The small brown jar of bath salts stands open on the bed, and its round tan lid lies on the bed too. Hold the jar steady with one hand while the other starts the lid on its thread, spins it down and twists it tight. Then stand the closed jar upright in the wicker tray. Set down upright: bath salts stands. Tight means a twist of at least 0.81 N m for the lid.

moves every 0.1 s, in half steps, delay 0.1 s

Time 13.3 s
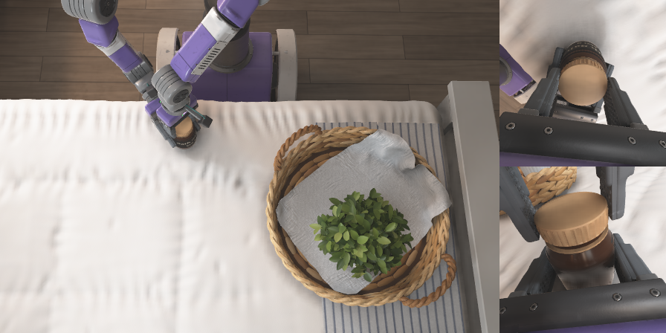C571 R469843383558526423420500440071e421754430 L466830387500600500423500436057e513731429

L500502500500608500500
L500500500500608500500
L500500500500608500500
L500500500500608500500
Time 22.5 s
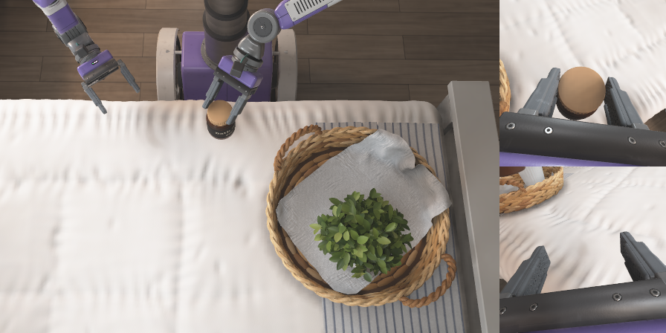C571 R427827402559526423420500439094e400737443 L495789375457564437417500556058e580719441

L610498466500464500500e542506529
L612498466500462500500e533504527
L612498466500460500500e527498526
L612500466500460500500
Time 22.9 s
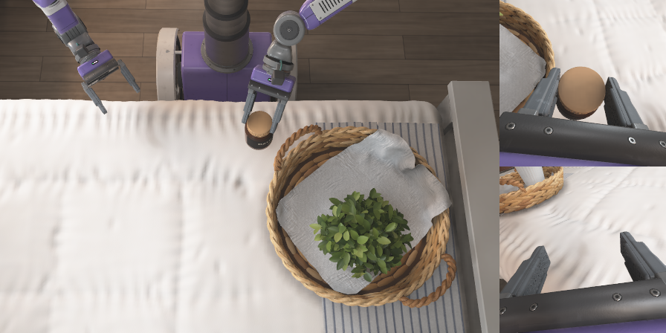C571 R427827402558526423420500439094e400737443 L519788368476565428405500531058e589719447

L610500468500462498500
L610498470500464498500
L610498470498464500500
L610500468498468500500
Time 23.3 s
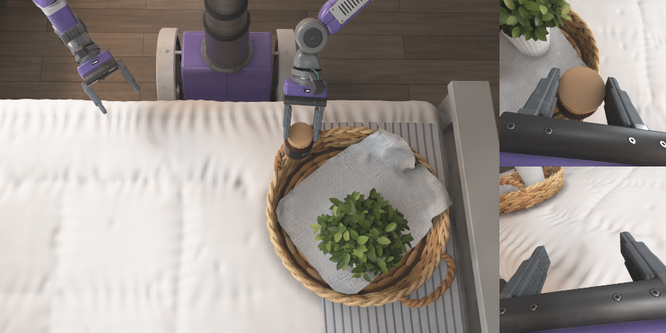C571 R427827402558526423420500439094e400737443 L543788361498565424400500503058e593718452

L608502470500472500500
L604508471500476500500
L601520474500478498500e515524505
L587542476500482498500
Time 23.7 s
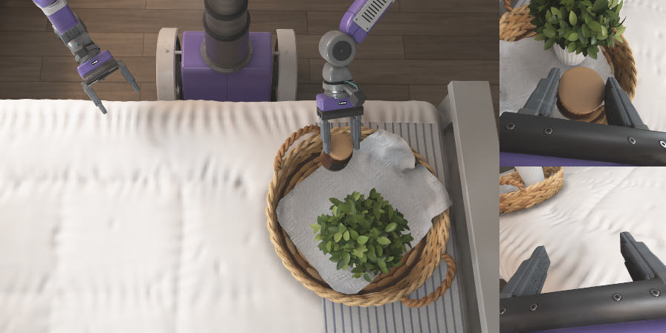C571 R427827402558526423420500439094e400737443 L566790354513564425402500483058e596719454

L572566481500486500500
L550582487500490500500
L531588492500492500500
L520588496
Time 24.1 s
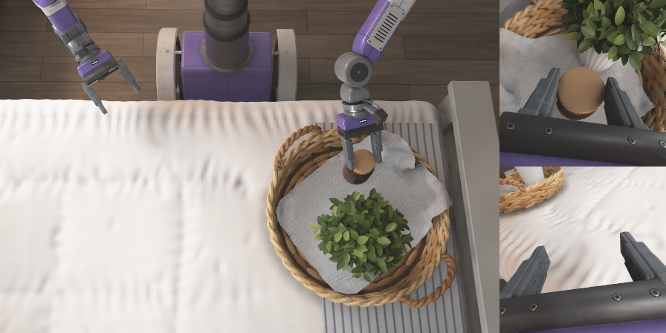C571 R427827402558526423420500439094e400737443 L580803351520565426404500474058e598730453

L514580498
L512566498
L508552499
L504536499
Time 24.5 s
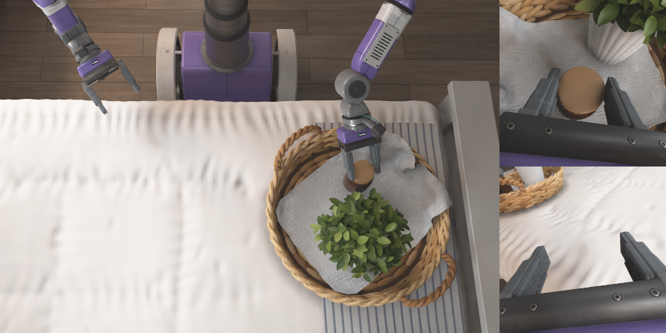C571 R427827402558526423420500439094e400737443 L584822349522565427404500472058e598744451

L500524500
L500510500
hold
hold
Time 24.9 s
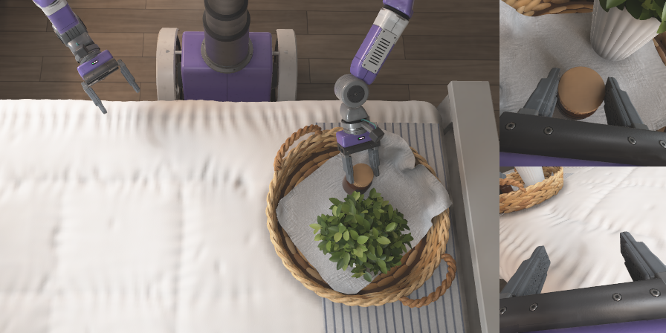C571 R427826402558526423420500439094e400737443 L584826349522564427404500472058e598748450

hold
L500502500500500500526
hold
hold
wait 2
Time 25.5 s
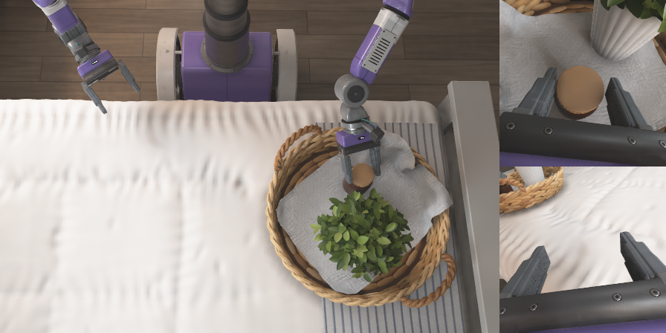C571 R427827402558526423420500439094e400737443 L584826349521564427404500472072e598749451

hold
L498496502
L497488509
L495472517
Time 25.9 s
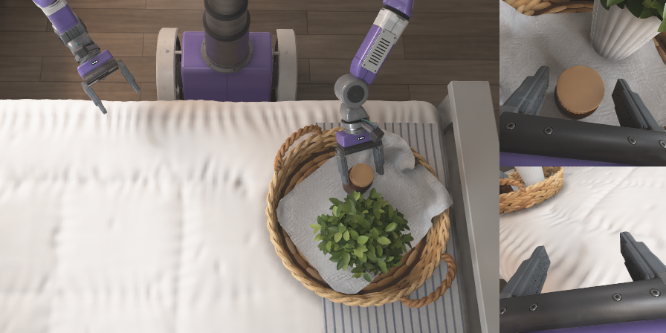C571 R427827402558526423420500439094e400737443 L584826350522564427404500472084e598748451

L491454528
L490440536
L489434541
L489434541
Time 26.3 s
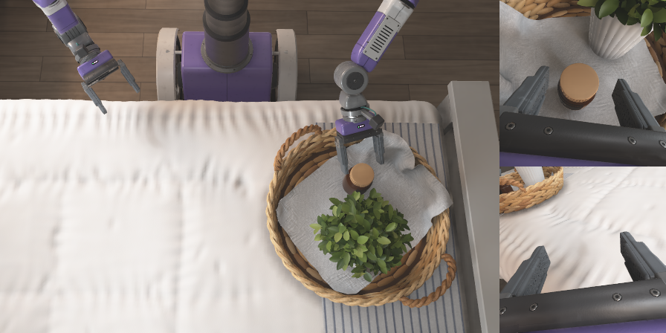C571 R427827402558526423420500439094e400737443 L583819354522564427404500472084e601740454

L489438539
L489448530e509458525
L494466521
L496482511
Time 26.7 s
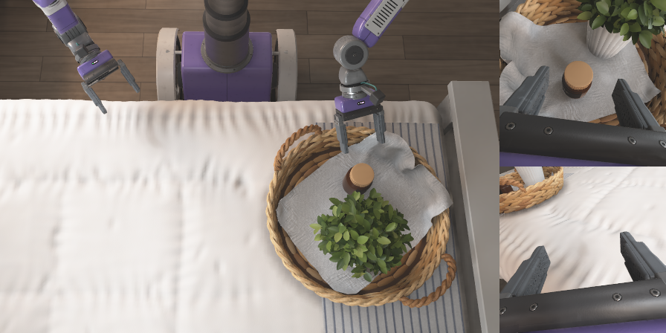C571 R427827402559526423420500439094e400737443 L580803363522564426404500472084e604728460

hold
L500500500
hold
hold
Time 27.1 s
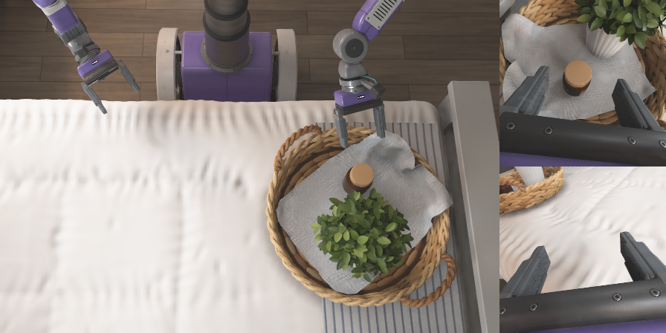C571 R427827402558526423420500439094e400737443 L580801365522564427404500472084e604726462

hold
hold
hold
hold
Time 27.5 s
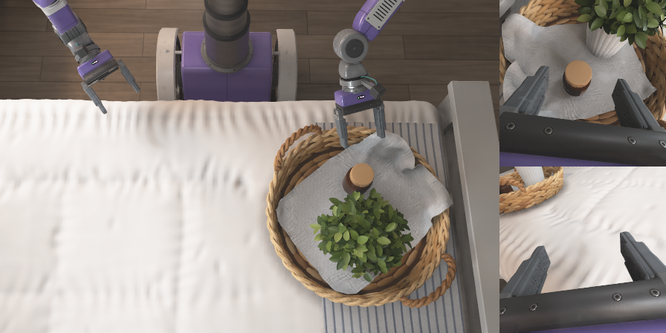C571 R427827402558526423420500439094e400737443 L580801365522564427404500472084e604726462

hold
hold
hold
hold
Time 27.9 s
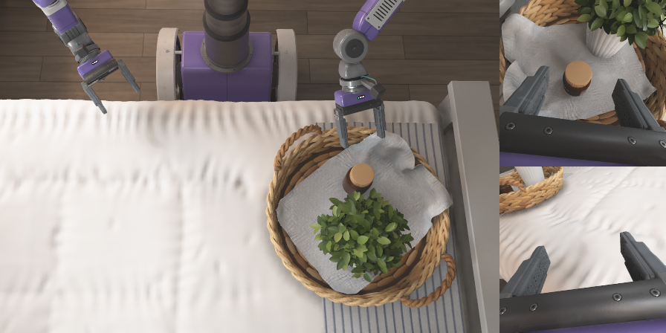C571 R427827402558526423420500439094e400737443 L580801365522564427404500472084e604726462

done
